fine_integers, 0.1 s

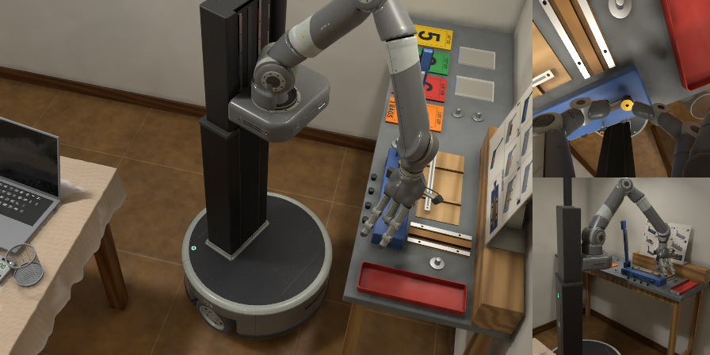R 542 -52 101, 1 0 -100, -9 -100 0, 28, tips 0 -27 158, 30 124 157, 0 25 160, -30 124 157. Base. Camera 921 -1196 1495, -40 54 -74, 79 61 2
54243,-5185,10115,31359,-1361,189,2820,0,-2681,15774,3034,12447,15709,0,2470,16035,-3034,12441,15729,0,0,0

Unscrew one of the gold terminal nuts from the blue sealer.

53314,-5894,9904,30831,-5934,58,2850,0,-2733,15781,3034,12414,15719,0,2500,16026,-3034,12381,15783,1,3,0
